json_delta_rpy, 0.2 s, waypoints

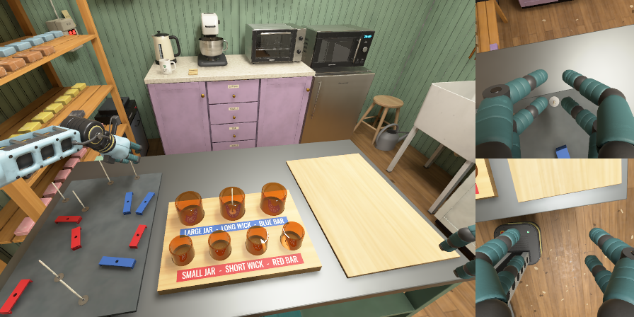R 283 -381 233, 20 -1 -98, -4 -100 0, 76, tips 19 -46 131, 19 46 131, -19 46 131, -19 -47 131. L 731 331 99, 60 -7 -80, -11 -99 0, 15, tips 19 16 131, 19 -16 131, -19 -16 131, -19 16 131. Base. Camera 139 -4 547, 78 -3 -62, -4 -100 0

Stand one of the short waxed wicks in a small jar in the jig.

{"right": {"position": {"x": 0.1, "y": 0.1, "z": 0.0}, "grip": 0.69, "thumb": {"thumb_x": -0.2, "thumb_y": 0.0, "thumb_z": 0.3}, "index": {"index_x": 0.0, "index_y": 0.9, "index_z": -0.1}, "middle": {"middle_x": 0.0, "middle_y": 0.7, "middle_z": -0.1}}, "left": {"grip": 0.04, "thumb": {"thumb_x": 0.0, "thumb_y": -5.0, "thumb_z": 0.0}, "index": {"index_x": 0.0, "index_y": 6.0, "index_z": 0.0}, "middle": {"middle_x": 0.0, "middle_y": 5.0, "middle_z": 0.0}, "ring": {"ring_x": 0.0, "ring_y": -4.0, "ring_z": 0.0}}, "base": {"forward": -0.2, "left": 0.2, "turn_left": 0.0}}
